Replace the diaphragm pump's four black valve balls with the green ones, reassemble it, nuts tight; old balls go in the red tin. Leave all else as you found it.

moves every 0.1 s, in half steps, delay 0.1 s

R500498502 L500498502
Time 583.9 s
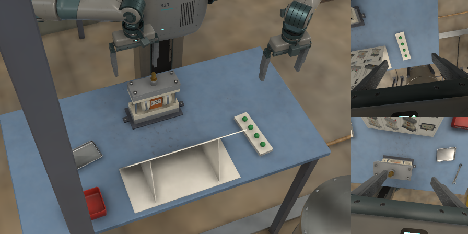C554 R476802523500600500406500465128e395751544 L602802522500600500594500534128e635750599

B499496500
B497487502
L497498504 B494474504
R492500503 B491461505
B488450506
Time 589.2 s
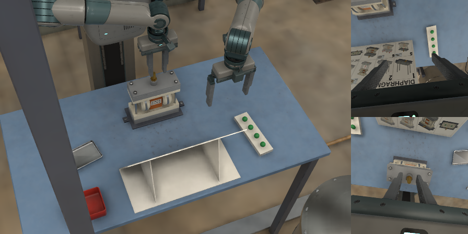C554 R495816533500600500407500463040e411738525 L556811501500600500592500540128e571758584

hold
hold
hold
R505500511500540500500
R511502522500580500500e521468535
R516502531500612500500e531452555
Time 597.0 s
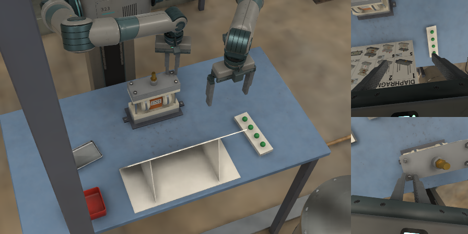C554 R508839553499600500401500511022e433755519 L556811501500600500592500540128e571758584

R496496499500642498500
R498498500500642498500
R498498502500644500500e503444549
R498498502498644500500
R498496502498644500500
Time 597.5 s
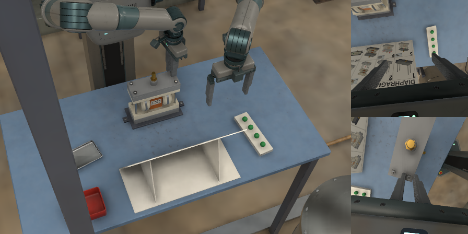C554 R508839553500600500456500590022e432743527 L556811501500600500592500540128e571758584

R496496501498642500500e509444564
R496498499498642498500
R496498499498642498500
R498498500500642498500e519452578
R498496500500642500500
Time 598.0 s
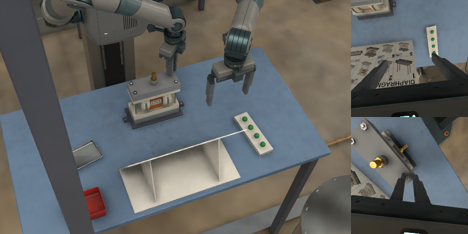C554 R508839553500600500553500585022e434731541 L556811501500600500592500540128e571758584

R498496502500644500500
R498496502498644500500
R498498502498642500500
R498498500498640500500e527480568
R498498500500638500500e517490539
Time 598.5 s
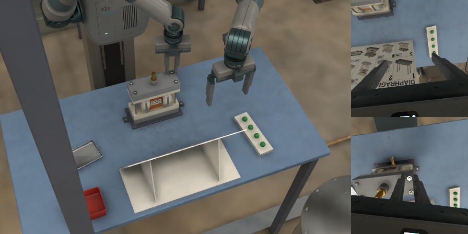C554 R508839553500600500600500500022e439722560 L556811501500600500592500540128e571758584

R498498500500618498500e508498515
R496498499500578500500
hold
hold
R498498502500502500485
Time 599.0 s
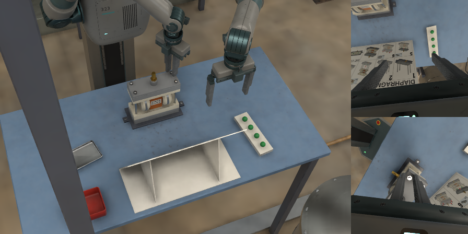C554 R508839553500600500575500434022e441720566 L556811501500600500592500540128e571758584

hold
hold
hold
R495500503500480500500e490514458
R495500503500438500500e474534401
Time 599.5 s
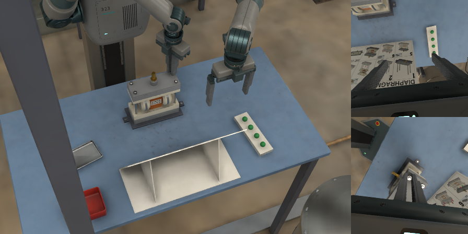C554 R508838553500600500575500433012e441720566 L556811501500600500592500540128e571758584

R495500503500396500500
R495500503502370500500
R495500503502360500500
R496500501502356500500
R498500502502356500500
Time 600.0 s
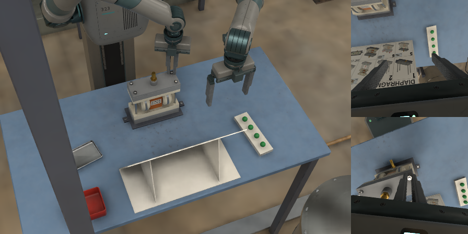C554 R508838553500600499600500501012e435727548 L556811501500600500592500539128e571758584

R498500502504356501500
R498500502504356501500
R497500504502354500500
R497500504502354500500
R499500504502354500500e497570437
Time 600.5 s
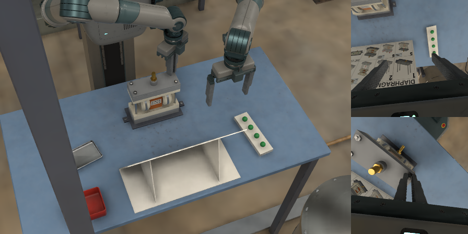C554 R508838553499600499552501585012e433739531 L556811501500600500592500539128e571758584

R499500504502356500500
R499500504502356500500
R499500506504356501500
R499500506504356501500e502568456
R499500506504356501500
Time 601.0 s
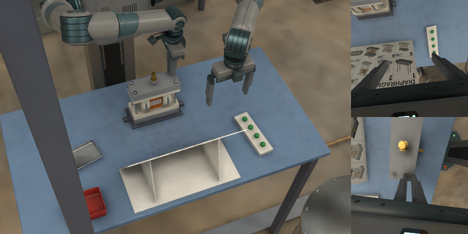C554 R508838553500600499456501590012e432752521 L556811501500600500592500539128e571758584

R499500506504356501500
R499500506504354501500e507564467
R499500508504354501500
R497500508502354500500
R497500508502356500500
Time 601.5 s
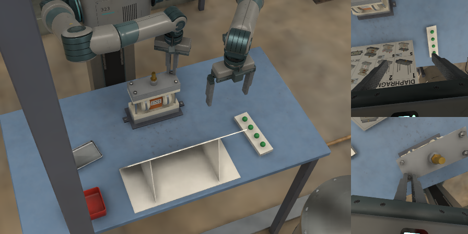C554 R508838552500600499401500510012e433763514 L556811501500600500592500539128e571758584

R497500508502356500500e507550481
R497500508504358503500e506538487
R497500508502358502500e508536489
R497500508502358502500e508542487
R495500507502374502500
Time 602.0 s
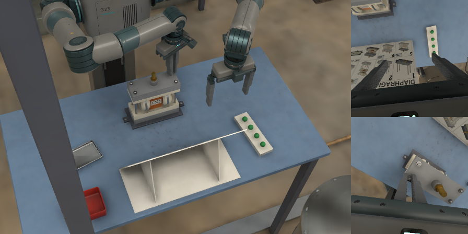C554 R509838552500600499437500422012e435771511 L556811501500600500592500540128e571758584

R495500507502414502500
hold
R495500507502484500500
hold
hold
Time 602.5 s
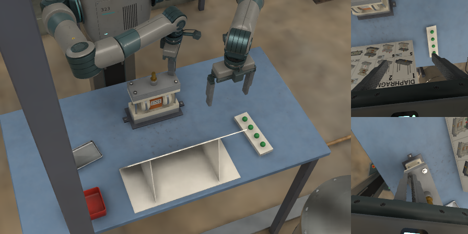C554 R509838553500600499479499402012e436776510 L556811501500600500592500540128e571758584

R495502505502498500510
hold
hold
hold
R498498502500504500500
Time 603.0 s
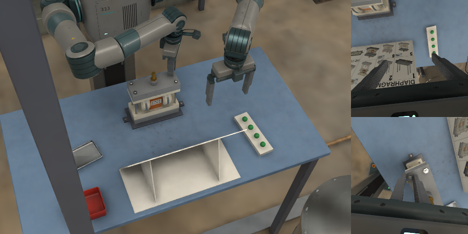C554 R508838553500600500480500402022e436777510 L556811501500600500592500540128e571758584

R498498502500536500500
R498498502500580500500
R498498502500618500500e491464509
R496496501500636500500
R496498501500642500500
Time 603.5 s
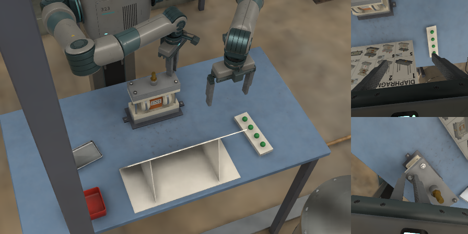C554 R508838553500600500440500420022e436774511 L556811501500600500592500539128e571758584

R496498501500642500500e490454517
R498498500500642500500
R498498500498642498500
R498496502498644498500
R498496502498644498500e492448525
